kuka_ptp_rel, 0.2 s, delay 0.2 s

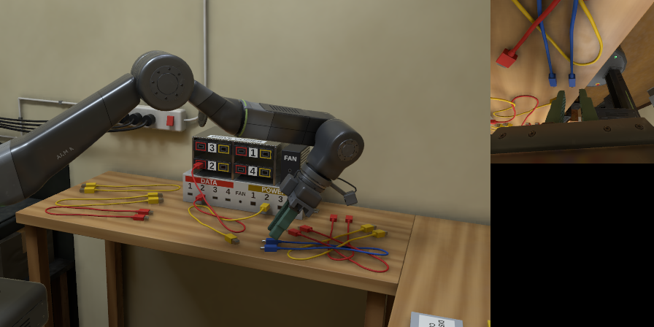R joints 57 69 31 11 111 -161, 370 -533 47, -13 53 -84, -97 -25 -1, 22. Torso joints 360. Camera -706 -683 494, 94 19 -27, 20 -98 2

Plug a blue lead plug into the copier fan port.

PTP_REL {A1 0.01, A2 -0.06, A3 0.75, A4 0.00, A5 -1.15, A6 0.28}
